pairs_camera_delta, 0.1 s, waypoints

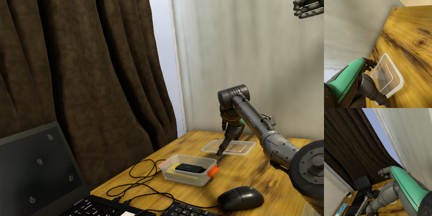R 425 -287 718, -71 51 -48, -64 -19 75, 96, tips 15 -12 123, 21 106 124, 4 106 125, -13 107 122, -28 104 102. L 206 116 838, -24 85 47, -58 27 -77, 96, tips 15 14 122, 21 -107 123, 4 -107 125, -12 -102 121, -28 -101 104. Camera 368, -13 -97 -20

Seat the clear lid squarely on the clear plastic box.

R: position x=+0 y=+0 z=+0 | L: position x=-49 y=-16 z=-24 rotation rx=+0.0 ry=+0.2 rz=+0.0 grip=-5 thumb thumb_x=+0 thumb_y=-4 thumb_z=+1 index index_x=+0 index_y=+2 index_z=+1 middle middle_x=+0 middle_y=+0 middle_z=+0 ring ring_x=+0 ring_y=+0 ring_z=+0 little little_x=+0 little_y=+0 little_z=+0
